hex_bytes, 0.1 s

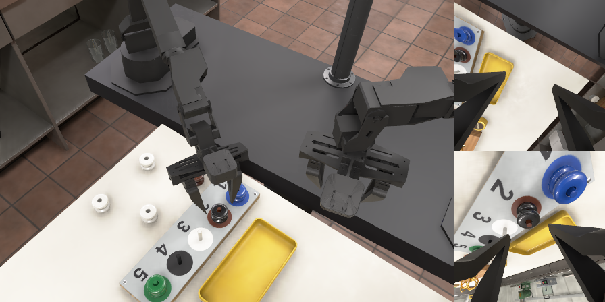R -17 694 401, 20 87 -45, 92 0 40, 54. L 188 570 351, 5 100 -1, 91 -4 -40, 66. Camera 768, 0 80 61, 100 0 0

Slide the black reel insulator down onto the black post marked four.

8157FE84D8047ED8062EA800800800800800800000
